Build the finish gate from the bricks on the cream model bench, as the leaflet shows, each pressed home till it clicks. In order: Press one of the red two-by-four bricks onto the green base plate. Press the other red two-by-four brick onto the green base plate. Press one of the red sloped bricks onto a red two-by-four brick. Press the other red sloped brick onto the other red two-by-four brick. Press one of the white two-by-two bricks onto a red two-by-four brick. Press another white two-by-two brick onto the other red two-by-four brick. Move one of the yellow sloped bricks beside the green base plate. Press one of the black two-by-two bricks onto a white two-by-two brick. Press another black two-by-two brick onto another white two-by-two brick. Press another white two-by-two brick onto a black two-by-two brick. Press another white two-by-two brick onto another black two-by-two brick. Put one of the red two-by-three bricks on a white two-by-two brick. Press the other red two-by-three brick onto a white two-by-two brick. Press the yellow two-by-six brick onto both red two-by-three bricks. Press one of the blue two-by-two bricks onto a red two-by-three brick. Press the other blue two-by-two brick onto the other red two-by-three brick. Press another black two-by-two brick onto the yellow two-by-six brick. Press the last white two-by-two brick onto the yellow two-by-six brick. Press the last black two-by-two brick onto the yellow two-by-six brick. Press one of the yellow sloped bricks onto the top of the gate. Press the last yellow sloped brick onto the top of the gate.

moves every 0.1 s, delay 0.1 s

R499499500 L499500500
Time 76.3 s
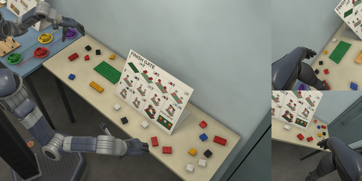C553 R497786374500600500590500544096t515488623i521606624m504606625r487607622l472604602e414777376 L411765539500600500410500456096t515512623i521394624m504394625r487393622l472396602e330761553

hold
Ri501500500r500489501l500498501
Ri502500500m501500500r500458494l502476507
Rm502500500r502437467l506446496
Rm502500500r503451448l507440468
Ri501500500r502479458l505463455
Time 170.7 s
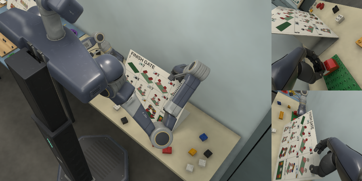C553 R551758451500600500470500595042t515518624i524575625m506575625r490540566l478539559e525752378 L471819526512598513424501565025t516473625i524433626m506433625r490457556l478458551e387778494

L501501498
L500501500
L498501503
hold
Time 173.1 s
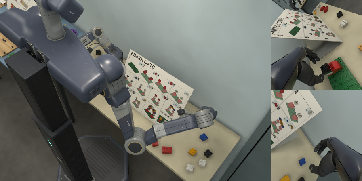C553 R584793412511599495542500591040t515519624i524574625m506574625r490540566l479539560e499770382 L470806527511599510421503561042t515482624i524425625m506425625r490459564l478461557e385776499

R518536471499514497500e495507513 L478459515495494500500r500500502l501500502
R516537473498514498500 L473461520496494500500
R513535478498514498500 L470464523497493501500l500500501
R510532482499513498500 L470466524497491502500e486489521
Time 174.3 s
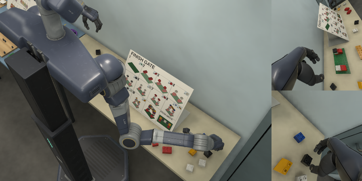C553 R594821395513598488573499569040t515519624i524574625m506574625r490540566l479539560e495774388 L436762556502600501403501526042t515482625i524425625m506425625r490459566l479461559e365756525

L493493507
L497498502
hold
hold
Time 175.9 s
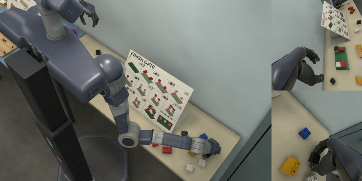C553 R593831394511599487576500565030t515524624i524568625m506569625r490540566l479539560e494775391 L433758559500600500402500522042t515482625i524425625m506425625r490459566l479461559e361751527

Rt500504499i500498499m500498499
Rt501518495i499493498m500494497r500500498l500500498
Rt503530490i498488497m499489496r500500497l501500497
Rt503531489i498485496m499486495r500500497
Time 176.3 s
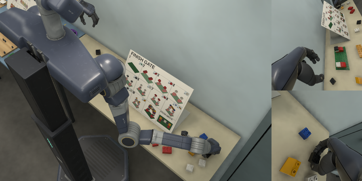C553 R593831394511599487576500565027t515526624i524567625m506568624r490540565l479539559e494775391 L433758559500600500402500522042t515482625i524425625m506425625r490459566l479461559e361751527

Ri498484495m499485494r500500497l501501497
R500496499t503530489i498483495m500484494r500500497
R500493499r500500497l500500498
R499487499r500500497l500500498
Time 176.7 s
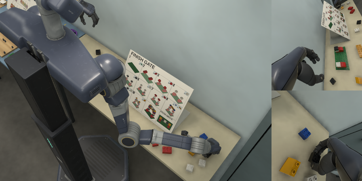C553 R593830394511599487576500565026t515526624i524567625m507567625r490540561l479540555e494775390 L433758559500600500402500522042t515482625i524425625m506425625r490459566l479461559e361751527

R498482500
R492480505500497501500m499485494r500501497l500501498
R483479511500493501500
R475474517499490501500
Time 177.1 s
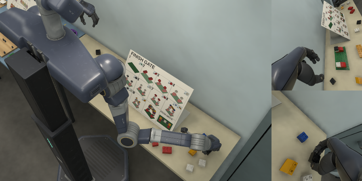C553 R589822397511599487573501569026t515526624i524567625m507567625r490541558l479540552e491776392 L433758559500600500402500522042t515482625i524425625m506425625r490459566l479461559e361751527

R469470521499488502500t504531488r499501499l500501499e486506515
R466468525499487502500e488506519
R464468526498487502500
R463469527498486503500r500502499
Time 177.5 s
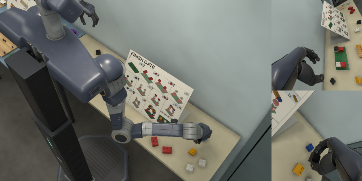C553 R575808408512598487558504581025t515526624i524567625m507567625r490541557l478541552e484778399 L432758559500600500402500522042t515482625i524425625m506425625r490459566l479461559e361751527

R463470528498486503500
R463471529498486502500
R463473530498486502500
R463474531498485502500
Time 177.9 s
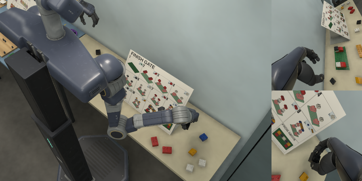C553 R559795420512598486540508591025t515526624i524567625m507567625r490543556l478541551e479779403 L432758559500600500402500522042t515482625i524425625m506425625r490459566l479461559e361751527

R463475532498485502500
R462477533498485502500
R462478533498484502500
R462480534498484502500e505500494
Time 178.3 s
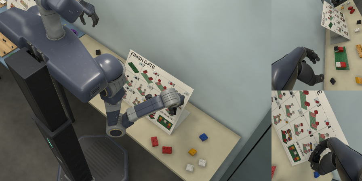C553 R542784435514598485518512598025t515526624i524567625m507567625r490543556l478541551e478780405 L432758559500600500402500522042t515482625i524425625m506425625r490459566l479461559e361751527

R462482535497483501500
R462484535497483501500
R462486537497483501500
R462488538498483501500
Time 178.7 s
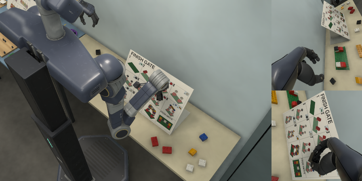C553 R525777451517597484492518598025t515526624i524567625m507567625r490543556l478541551e484779402 L432758559500600500402500522042t515482625i524425625m506425625r490459566l479461559e361751527

R462490538498483501500
R463493538499485500500
R464496539501487500500
R464498540502489501500
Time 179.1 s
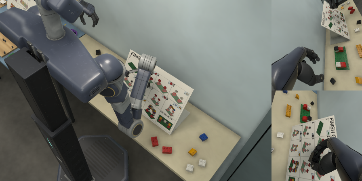C553 R509774468521597486470520593025t515526624i524567625m507567625r490543556l478541551e498776405 L432758559500600500402500522042t515482625i524425625m506425625r490459566l479461559e361751527

R463500540503491502500e524492518
R464503541504492502500e519493520
R465506541504492501500e514493523
R465508540504492501500e511494525
